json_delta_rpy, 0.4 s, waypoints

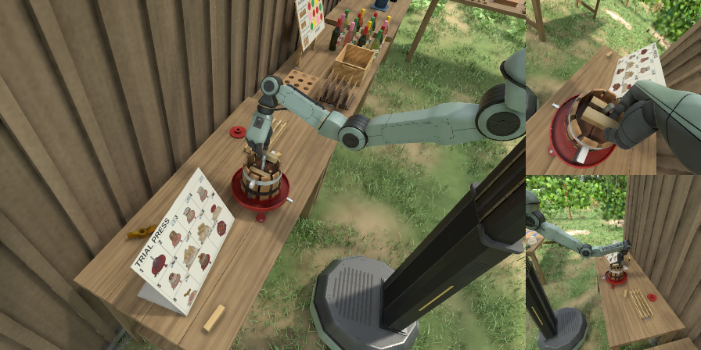R 706 -97 249, -10 -14 -99, 25 95 -16, 8, tips 20 37 148, 22 73 150, 8 54 76, -13 52 67. Base. Camera 532 804 1158, 12 -65 -75, -96 -27 8

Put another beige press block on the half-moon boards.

{"arm": {"position": {"x": -0.1, "y": 1.2, "z": -19.0}, "rotation": {"roll": 1.1, "pitch": 1.2, "yaw": 0.0}, "grip": 0.00, "thumb": {"thumb_x": 1.5, "thumb_y": 12.0, "thumb_z": -3.1}, "index": {"index_x": 1.9, "index_y": -13.6, "index_z": -4.2}, "middle": {"middle_x": -0.1, "middle_y": -0.3, "middle_z": 0.6}, "ring": {"ring_x": 0.0, "ring_y": 0.1, "ring_z": 0.0}}}
